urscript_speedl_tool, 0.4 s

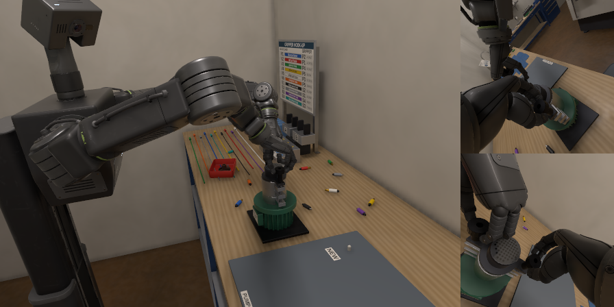R 107 382 802, 0 100 0, 100 0 10, 24, tips 10 21 104, 20 57 105, 5 57 104, -8 34 49, -18 33 45. L 84 383 908, 0 100 -1, 0 1 100, 23, tips 12 -21 105, 20 -58 106, 5 -56 105, -8 -33 50, -18 -33 45. Base. Camera 604, -3 37 93, 100 9 0

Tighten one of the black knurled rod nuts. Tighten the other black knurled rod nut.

speedl(in_tool([-0.001, -0.004, -0.001, 0.01, 0.00, -1.92]), a=5) # right
rq_move(142) # right
set_thumb([0.002, -0.019, 0.003]) # right
set_index([0.000, 0.011, 0.000]) # right
set_middle([0.000, 0.020, 0.003]) # right
set_ring([0.000, 0.000, 0.007]) # right
set_little([0.002, -0.002, 0.007]) # right
speedl(in_tool([0.000, 0.002, -0.003, 0.01, 0.00, -1.92]), a=5) # left
rq_move(138) # left
set_thumb([0.002, 0.021, 0.001]) # left
set_index([0.000, -0.014, 0.000]) # left
set_middle([0.000, -0.025, 0.001]) # left
set_ring([0.000, 0.000, 0.005]) # left
set_little([0.000, 0.000, 0.005]) # left
set_base([0.000, 0.000, 0.000])
